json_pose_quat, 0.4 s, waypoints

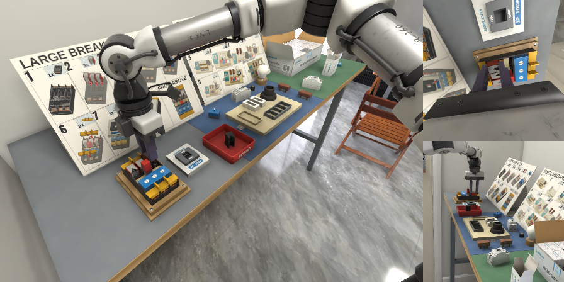R 768 -21 71, 0 0 -100, -97 25 0, 24. Base. Camera 440 225 423, 40 -65 -65, -86 -51 -2
{"arm": {"position": [0.768, -0.021, 0.071], "rotation": [0.001, -0.614, 0.789, 0.001], "gripper": 0.024}, "base": [0.000, 0.000, 0.000]}

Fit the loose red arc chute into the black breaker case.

{"arm": {"position": [0.768, -0.022, 0.062], "rotation": [0.001, -0.615, 0.789, 0.001], "gripper": 0.009}}
